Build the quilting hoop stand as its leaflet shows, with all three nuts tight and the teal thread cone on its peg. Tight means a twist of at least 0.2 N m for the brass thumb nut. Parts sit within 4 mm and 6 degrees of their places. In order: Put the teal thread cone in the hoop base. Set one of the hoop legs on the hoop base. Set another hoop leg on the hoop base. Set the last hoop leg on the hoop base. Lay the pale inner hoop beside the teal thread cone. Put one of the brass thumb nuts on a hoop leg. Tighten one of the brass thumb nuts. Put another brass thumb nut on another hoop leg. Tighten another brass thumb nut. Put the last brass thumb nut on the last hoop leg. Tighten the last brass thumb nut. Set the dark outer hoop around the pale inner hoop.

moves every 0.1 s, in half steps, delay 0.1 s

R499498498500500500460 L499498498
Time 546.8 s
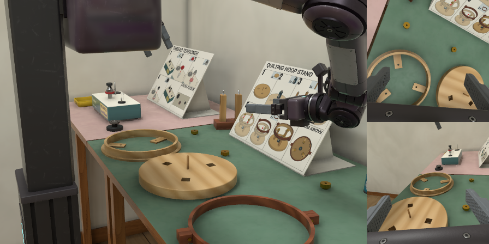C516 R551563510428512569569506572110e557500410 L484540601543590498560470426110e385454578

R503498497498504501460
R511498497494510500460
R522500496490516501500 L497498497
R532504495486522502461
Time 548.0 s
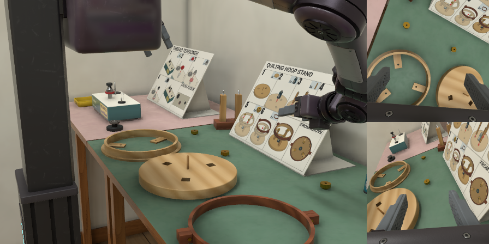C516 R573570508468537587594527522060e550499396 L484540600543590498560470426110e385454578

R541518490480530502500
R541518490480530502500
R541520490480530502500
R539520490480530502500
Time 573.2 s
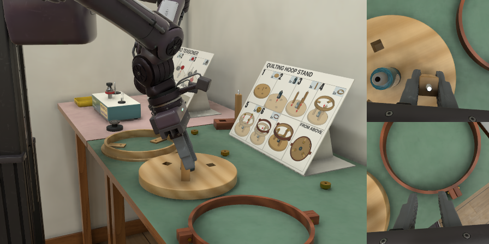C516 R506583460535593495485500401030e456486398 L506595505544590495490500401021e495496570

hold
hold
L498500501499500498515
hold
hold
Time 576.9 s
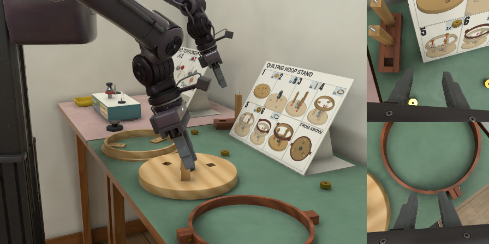C516 R506583460535593495485500401030e455486398 L541572624539592502507500400042e453474651

L536512591502496499500
L533514582502496499500
L529516568500496500500
L524514553
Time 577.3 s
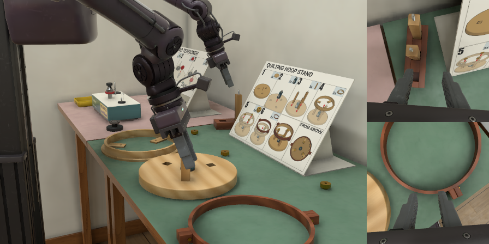C516 R506583460535593495485500401030e455486398 L549576643539592504509500400042e456476650

L516514533500498500500
L508512519
L502506508
hold
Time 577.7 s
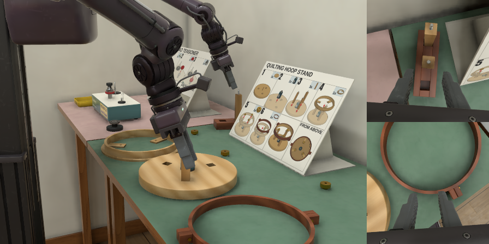C516 R506583460535593495485500401030e455486398 L551579648538592504510500401042e458478648

hold
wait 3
L497498497
hold
hold
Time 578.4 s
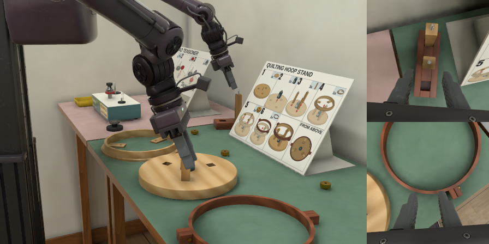C516 R506583460535593495485500401030e455486398 L551579647538592504510500401042e458478648

L500500500
L506514500
L512530498
L516544499
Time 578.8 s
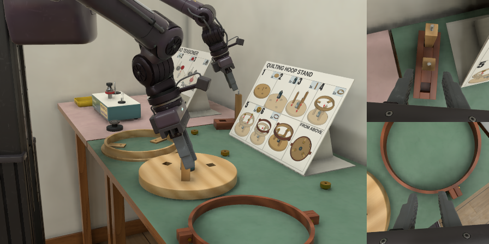C516 R506583460535593495485500401030e455486398 L553582648538592504510500401042e461480647

L521550500
L519546501
L515538500
L511528501
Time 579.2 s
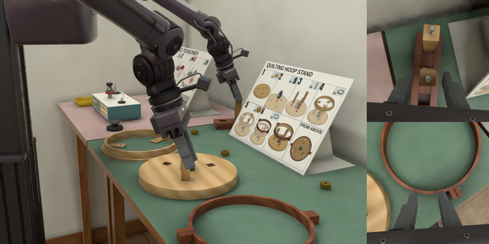C516 R506583460535593495485500401030e455486398 L558593648538592504510500401042e468486642

L506518500501500498467
L502510499
hold
hold
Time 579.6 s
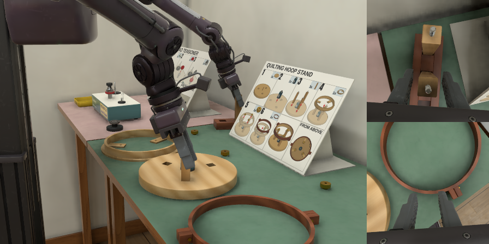C516 R506583460535593495485500401030e455486398 L559596648539592504510500401033e469488640

hold
L498498501
hold
hold
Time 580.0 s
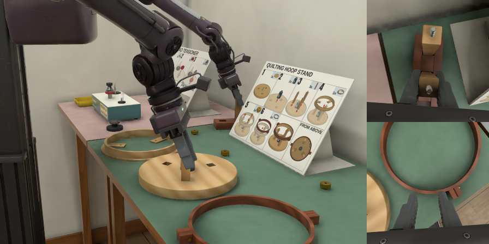C516 R506583460535593495485500401030e455486398 L559596648539592504510500401021e469488640

hold
L498488499
L498474499
L498460501
L492452494
L470458471500506500500
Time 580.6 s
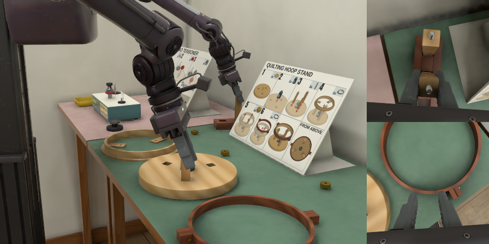C516 R506583460535593495485500401030e455486398 L559588648539592504510500401021e467484643

L447472443500512500500
L434482428500514500500
L432486420498516501500
L433490418498516501500
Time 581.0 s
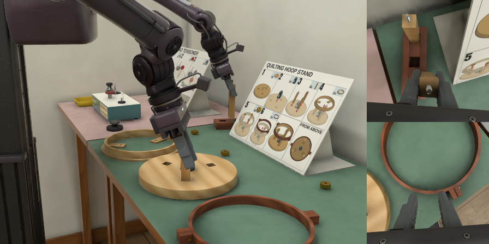C516 R506583460535593495485500401030e455486398 L548584635539592501502500400021e456480649

L433492416501516502500
L435494415501518502500e483494507
L437494415500518500500e488494508
L438496412498516501500e493500504
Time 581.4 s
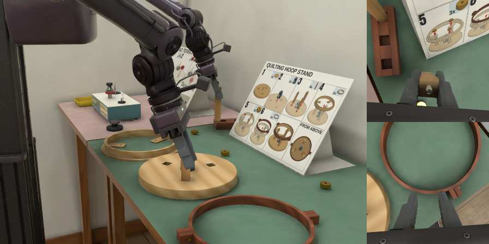C516 R506583460535593495485500401030e455486398 L533582617539592496488501401021e450479652

L439498410498516501500e504500499
L440498412500516500500
L442498411500516500500
L446498410500516500500
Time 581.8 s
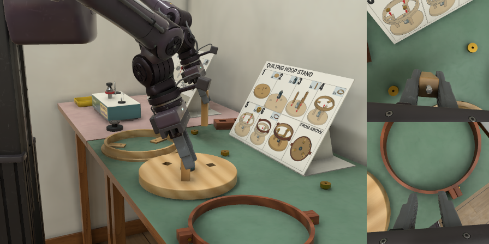C516 R506583460535593495485500401030e455486398 L520582597538592491476501403021e452479652

L447498407500516500500
L449500407498516501500
L448502405498518501500e558504470
L451500406500518500500e564508457
